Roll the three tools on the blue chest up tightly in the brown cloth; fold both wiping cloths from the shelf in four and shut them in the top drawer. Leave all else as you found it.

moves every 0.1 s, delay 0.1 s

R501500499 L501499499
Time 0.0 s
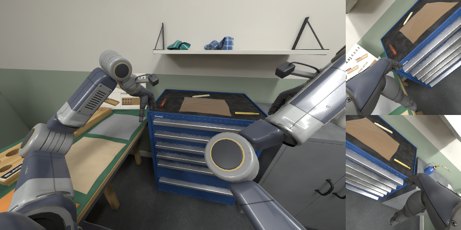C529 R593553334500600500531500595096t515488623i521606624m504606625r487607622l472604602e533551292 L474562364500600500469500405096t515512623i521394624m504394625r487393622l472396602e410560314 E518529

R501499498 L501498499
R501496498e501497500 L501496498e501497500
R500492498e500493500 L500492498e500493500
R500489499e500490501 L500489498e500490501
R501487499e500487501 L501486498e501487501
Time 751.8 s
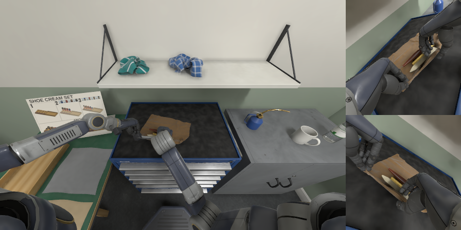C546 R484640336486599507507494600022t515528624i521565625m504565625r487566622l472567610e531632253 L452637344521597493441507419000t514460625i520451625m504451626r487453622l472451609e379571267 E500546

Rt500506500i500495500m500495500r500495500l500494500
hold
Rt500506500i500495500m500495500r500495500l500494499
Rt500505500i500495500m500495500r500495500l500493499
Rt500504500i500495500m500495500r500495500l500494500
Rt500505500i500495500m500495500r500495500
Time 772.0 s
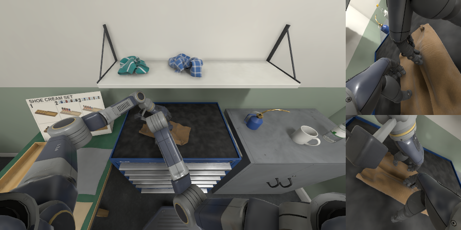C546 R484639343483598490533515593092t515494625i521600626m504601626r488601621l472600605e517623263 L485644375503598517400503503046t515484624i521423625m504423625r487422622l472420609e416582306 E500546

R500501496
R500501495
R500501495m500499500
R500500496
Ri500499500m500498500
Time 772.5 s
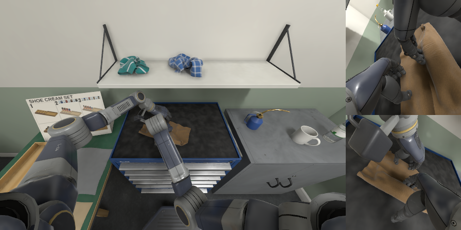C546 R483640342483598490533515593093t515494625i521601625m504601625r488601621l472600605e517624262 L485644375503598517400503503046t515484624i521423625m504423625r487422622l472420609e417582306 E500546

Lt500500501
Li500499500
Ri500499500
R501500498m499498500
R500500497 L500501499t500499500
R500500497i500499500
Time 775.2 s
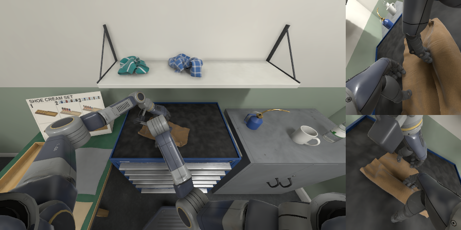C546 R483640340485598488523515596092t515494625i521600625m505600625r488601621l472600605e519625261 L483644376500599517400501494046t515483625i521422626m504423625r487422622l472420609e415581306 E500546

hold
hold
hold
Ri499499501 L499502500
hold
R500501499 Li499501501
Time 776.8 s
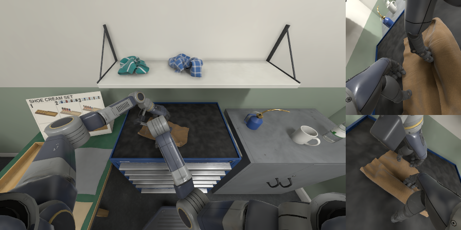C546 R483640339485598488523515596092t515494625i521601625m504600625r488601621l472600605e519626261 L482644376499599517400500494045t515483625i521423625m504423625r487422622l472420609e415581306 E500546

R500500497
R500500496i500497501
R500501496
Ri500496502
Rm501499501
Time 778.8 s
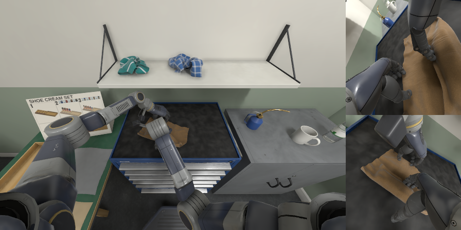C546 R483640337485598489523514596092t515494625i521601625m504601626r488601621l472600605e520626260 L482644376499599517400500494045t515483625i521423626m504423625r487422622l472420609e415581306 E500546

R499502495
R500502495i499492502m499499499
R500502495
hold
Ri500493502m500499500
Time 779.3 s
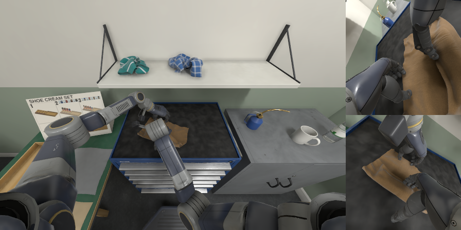C546 R482640336485598489523514596092t515494625i521600625m504601625r488601621l472600605e520627259 L482644376499599517400500494045t515483625i521423625m504423625r487422622l472420609e415581306 E500546

hold
hold
Rm500500501
hold
hold
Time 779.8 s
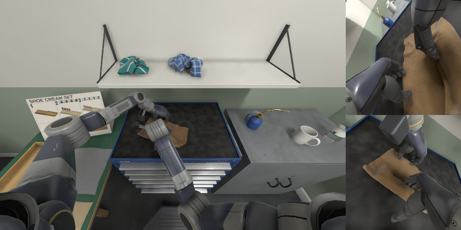C546 R482640336485598489523514596093t515494625i521601625m504601625r488601621l472600605e520627259 L482644376499599517400500494045t515483625i521423625m504423625r487422622l472420609e415581306 E500546

hold
R501501500t500503500i500496501m500496500r500495500l500497501 Lt500496500i500503501m500504500r500504500l500504500
R502500503t500511500i500498501m500488500r500488500l501491504 Lt500495500i500509500m500510500r500505500l500510500
R502500504t500511500i500499500r500488500 Lt500495500i500505500m500505500r500505500l500505500
R502499504t500510500i500501500m500488500r500488500l500493503 Lt500495500i500507500m500505500r500505500l501505500
R502498504t500510500m500488500r500488500l500490502 Lt500495500i500505500m500503500r500505500
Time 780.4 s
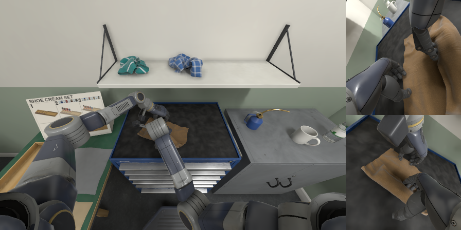C546 R483640337485598488523515596077t515504625i521599626m504592625r488589621l473592608e519626260 L483644376499599517400500493035t515479625i521428625m504430625r487427622l472427609e415581306 E500546

R502497504t500510500m500488500r500488500l500488501 L499501500t500494499i500504500m500502500r500507500l500505500
R504492504t500509500m500488500r500488500l500489500 L499496500t502480494i499512497m500506498r500507500l500506500
R507487503t500509500i500501500m500488500r500488500l500491499 L498490500t503470489i499517495m501509497r500506500l500506500
R510487503t500508500m500487500r500495500l500490500 L495487501t502481494i499511497m501507498
R513489504t500509500m500494500r500495500l500496500 L491489501500499500500t498515504i500492502m500496501r500496500l500496500
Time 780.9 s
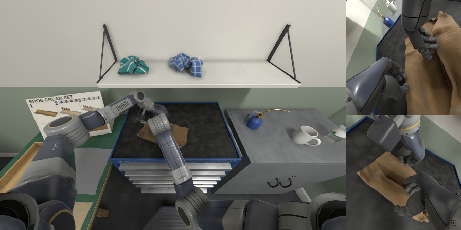C546 R485636340485598488523515596056t515517625i521602625m504575626r488571622l473576609e519624262 L482642376498599517400499493000t517454618i520443622m504438623r487437622l472435609e414579306 E500546

R515492505t500503500i500502500m500495500r500498500l500496500 L489492502500496499500t498521507
R515495506t500504499 L490495503500494499500m499494502
R509498504i500501500m500498499r500512500l500511500 Lm500498501
Rt501514496i500493502m500496498r500512500l500511500 L499499499
Rt500502500i500492501m500499500r500498500l500497500 L501499498500499500500
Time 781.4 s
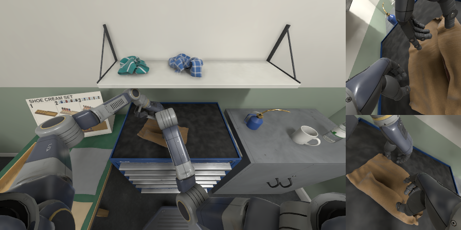C546 R491633343485598488523515596046t515525624i521603625m504568625r488574622l472577610e519624264 L477639378498599517401500487026t515473625i521433625m504432625r487432622l472430609e412578304 E500546

Ri500488500r500495500
Ri500492499
Ri500492499r500496500
Ri500490500
Ri500489500
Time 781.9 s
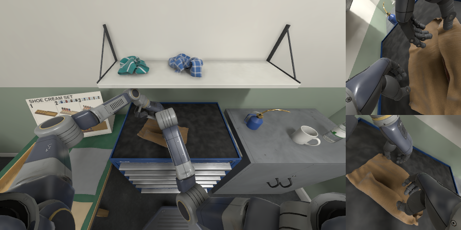C546 R491633343485598488523515596036t515527624i521587625m504567625r488570622l472570610e519624264 L477639378498599517401500487026t515474625i521432625m504432625r487432622l472430609e411578304 E500546

Ri500488500
Ri500488500
Rt500503500i500496500m500499500
R502499499t500499500i500498500m501500500 L500499499
R506499503t500502500i500497500 L490498503500498500500
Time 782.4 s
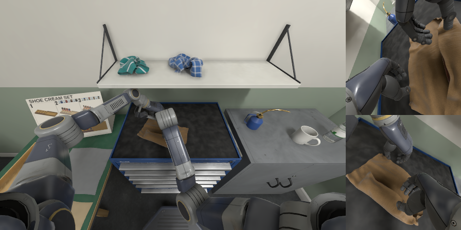C546 R491633343485598488523515596027t515528624i521572626m504567625r488568622l472570610e519624264 L477639378498599517401500487026t515474625i521432625m504432625r487432622l472430609e411578304 E500546

R511500508t500498500i500494500m500501500 L478497508499496499500
R514500511t500499500 L480498507499492498500
R515500511 L490499503498487498500
R515500510 L497499501498485498500
R516500510 L499498501498485498500e494495497
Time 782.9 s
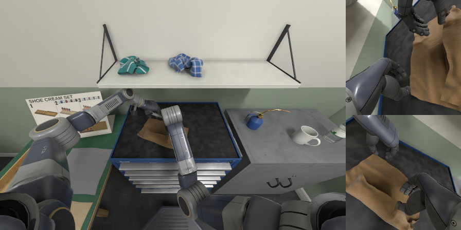C546 R497634348485598488523515596026t515526624i521567626m504567625r488568622l472570610e520623268 L469638381499599514404503471026t515474625i521432625m504432625r487432622l472430609e408579301 E500546

R516500510 L499498501498484497500
R515500509501500500500 L499499501498484497500
R515500509503500499500 L498500500498485498500
R515501509504500498500 L499500500498485498500
R515501509505500497500 L499499500498484497500e497491500
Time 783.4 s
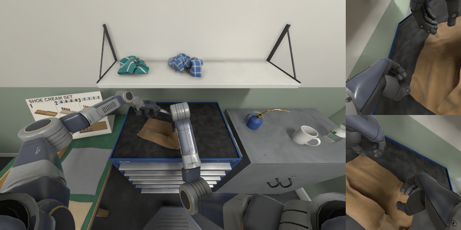C546 R505634354486599490523513597026t515526624i521567626m504567625r488568622l472570610e523624270 L468638382500600509417505444026t515474625i521432625m504432625r487432622l472430609e404576300 E500546

R515502508505501497500 L500499500498484497500
R515503508505501497500 L500499500498485497500
R515503508505500497500 L500499500498485497500
R515503508505500497500 L500500499497484498500e502485504
R515504508504500497500 L500500499497484498500
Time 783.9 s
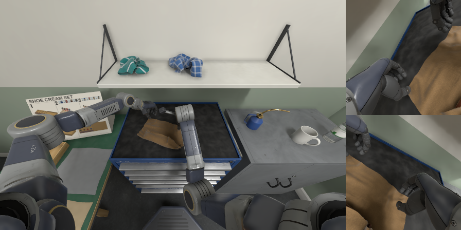C546 R513636360492600499524503597026t515526624i521567626m504567625r488568622l472570610e526626269 L467639382504600505438506421026t515474625i521432625m504432625r487432622l472430609e403569300 E500546

R515504508504500498500 L501499499498485497500
R515504507505500498500 L502499499498485497500
R510503504 L501500499499489499500
R504500501501501499500
R501499499
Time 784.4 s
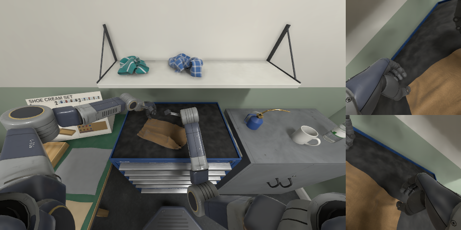C546 R520638364496600506524495597026t515526624i521567626m504567625r488568622l472570610e529627269 L467639382506600503459505409026t515474625i521432625m504432625r487432622l472430609e404564301 E500546

hold
hold
R500501497 L500500497499500500500
R500503495499501500500 L498502495499499501500
R499505495499502499500 L498503495
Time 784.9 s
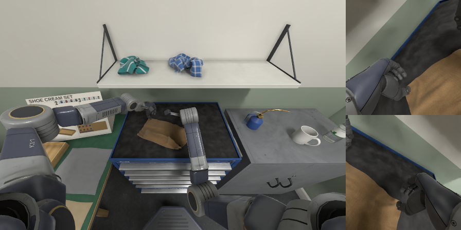C546 R519638363496600506525495597026t515526624i521567626m504567625r488568622l472570610e529627268 L467639382506600502460505409026t515474625i521432625m504432625r487432622l472430609e403564301 E500546

R499505495499502499500 L498503495500499502500e502496502
R500505496499502499500 L498504495499498502500
R500505497499502499500 L500504496499498502500
R500506498499502499500 L500505497
R500507498 L501506498500500501500
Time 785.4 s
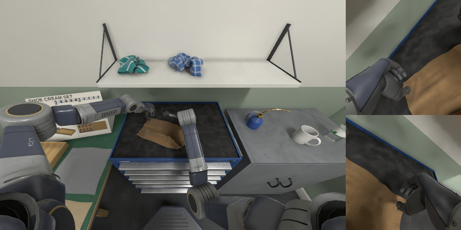C546 R519641362499600504529497596026t515526624i521567626m504567625r488568622l472570610e529628267 L465641380503600501462502407026t515474625i521432625m504432625r487432622l472430609e404562301 E500546

R500507498499500500500 L500506499
R501507499 L501506498
R502504499 L501504498
R501501499
R501501499
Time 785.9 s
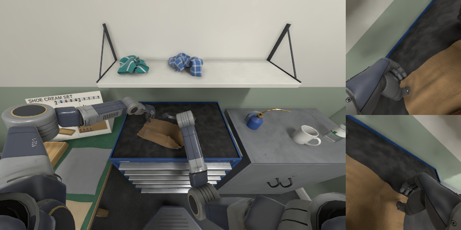C546 R519644362499600502529498596026t515526624i521567626m504567625r488568622l472570610e529628267 L465644380503600501462502407026t515473625i521432625m504432625r487432622l472430609e404564302 E500546

hold
Rt500502500i500497500m500497500r500497500l500497500 Lt500497500i500502500m500502500r500503500l500503500
R501501498t500504500i500494500m500495500r500495500l500495500 Lt500494500i500504500m500505500r500505500l500505500
R500501497i500494500m500495500r500495500l500495500 L500500497i500504500r500506500l500505500
R500501497t500504500i500494500m500494500r500495500l500494500 L500501496t500495500i500505500m500505500r500506500l500506500
R500501497t500504500i500494500m500495500r500495500l500494500 L500501497t500495500i500505500m500505500r500506500l500506500
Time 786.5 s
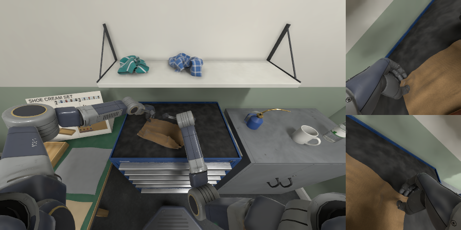C546 R519644361499600502529498596018t515530624i521561626m504563625r488563622l472565610e529628266 L465644380503600501462502407017t515468624i521436625m504437625r487438622l472435609e404564302 E500546

R500501496i500494500m500494500r500495500l500494500 L500500497t501495500i500505500m500505500r500506500l500506500
R500501496t500504500i500493499m500494499r500494500l500494500 L499500497t501495500i500505500m500505500r500506500l500506500
R500501497t500503500i500493499m500494499r500494500l501494500 L499500496t501495500i500505500m500505500r500506500l500506500
R500501497t500503501i500494500m500495500r500494500l501494500 L500500496t500495500i500505500m500505500r500506500l501506500
R500501496t500504500i500495499m500496500r500494500l500494499 L500500496t500495500i500505500m500505500r500506500l501506500
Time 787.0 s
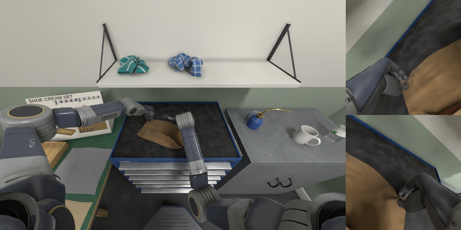C546 R518644360499600502529498596003t514535624i521552625m504554625r488555622l472556610e530629265 L464644378503600501462502407002t515461624i521444626m504445625r487447622l472445610e403563301 E500546

R500501496t501504500i500495499m500495500r500494500l500494499 L500500497t500495500i500506500m500505500r500505500l500506500
R501501497t501505500m500495500r500495500 L500500498t500494500i500507499m500506500
Rm500496500 Lt500493499i500509498m500507499
Rt500506500 Lt500491497m500504498
Rt500504499 Lt501482494i499513495m501507496
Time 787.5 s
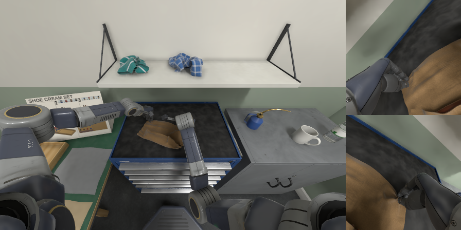C546 R518644359499600503529498596000t515539625i522551626m504548626r488547622l472549609e530629265 L464644378503600501462502407000t515460626i521446627m504449627r487453622l472451610e402563300 E500546

Rt501511496i499492497m501496498 Lt502475491i498515494m501508496
Rt502517493i498489496m501494497
Rt502520492i498488495m501494497
hold
hold
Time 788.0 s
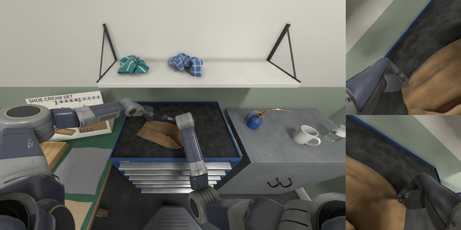C546 R518644359499600502529498596000t514541624i521546624m504547626r488547622l472549609e530629265 L464644377503600501462502407000t514460626i520447626m504450627r487453622l472452610e402563300 E500546

hold
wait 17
R500499499 L500499498
R500497498 L500496498
R500495498 L500495499e501494501
R501494498 L501494498e501494501
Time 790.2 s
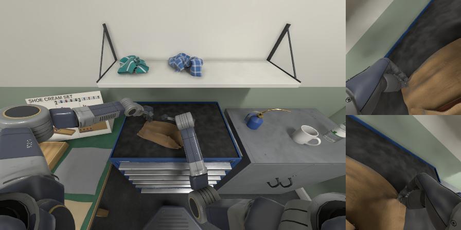C546 R518643358499600502529498596000t513542624i521546624m504548626r488547622l472549609e530629265 L464643377503600501462502407000t514459626i520447626m504450627r487453622l472452610e402562300 E500546

R501493498 L501493497
R501494498 L501494498
L501496499
hold
hold
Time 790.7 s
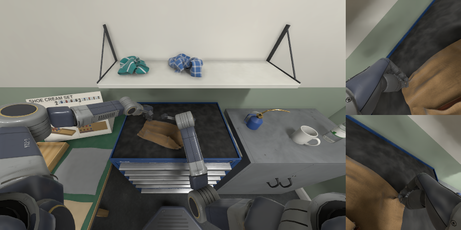C546 R518641358499600502529498596000t513542624i521546624m504548626r488547622l472549609e529629265 L464641377503600501462502407000t514459626i520447626m504450627r487453622l472452610e402561300 E500546

hold
R500495496501500500500t504519493i499491496m500494497 L500496496t503474491i500516494m501508496
R498490493t504520492i499490496m500493496 L499492493501501499500t503473490i500517494
R498489491501499501500 L499491493501501498500
R498489492502499501500 L499492493501501498500m500509496
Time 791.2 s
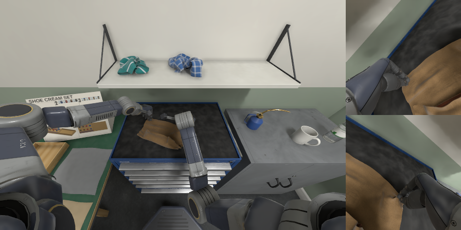C546 R517638356498600504528497596000t512545623i523545624m503547625r488547622l472549609e529629264 L463639375504600502462503408000t515454625i526453625m504450627r487453622l472452610e399560298 E500546

R499489492502500501500 L499492493
R499490492501500501500 L499492493500502499500i494509496
R498490492501499501500t502496501i498503501m501502500r500502500l500501500 L499492492500502498500
R498490492501499501500i498505501m501503500r500504500l500504500 L499492493501501498500
R498490491501500500500t502497501 L499492493502500499500i496512495
